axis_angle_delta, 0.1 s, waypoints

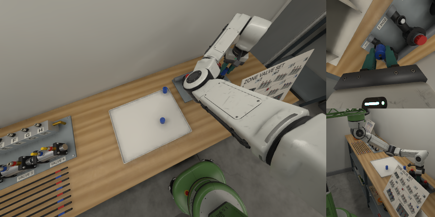R 716 -364 122, 0 0 -100, 68 74 0, 29. Base. Head -28 68. Camera 493 168 630, 33 -18 -93, -47 -88 0

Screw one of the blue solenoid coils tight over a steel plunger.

position: -0.1 -1.8 0.1; rotation: -0.03 -0.15 0.99 3.3; gripper: 0.0
base: 0.0 0.0 0.0
head: 0.0 -0.1
